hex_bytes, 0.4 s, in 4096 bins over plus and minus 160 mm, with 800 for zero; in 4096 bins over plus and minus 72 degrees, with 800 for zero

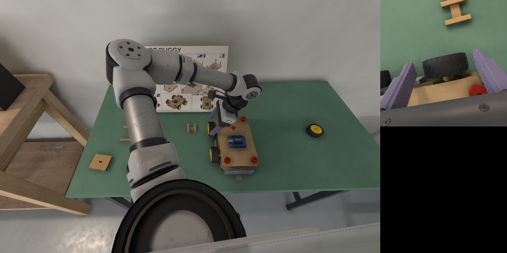R 93 554 408, -43 91 0, 1 0 100, 75. Base. Head -7 54. Camera 634, 0 81 58, 100 0 0

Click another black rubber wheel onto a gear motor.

6297E457C71C7B168D507800800800800800
